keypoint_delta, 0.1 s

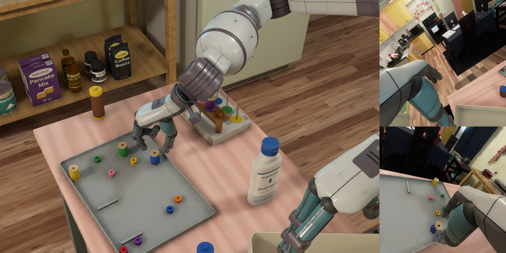R -80 936 930, 0 100 0, -99 0 13, 22, tips 22 28 154, 23 87 155, 9 54 92. L 204 555 395, 0 100 0, 88 0 47, 119, tips 22 14 152, 30 -130 154, 6 -130 154. Base. Camera 1886, 1 68 73, 100 -2 0

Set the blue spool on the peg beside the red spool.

R500502501496500500505500499t500500500i500500500m500500500 L500500500 B500500500
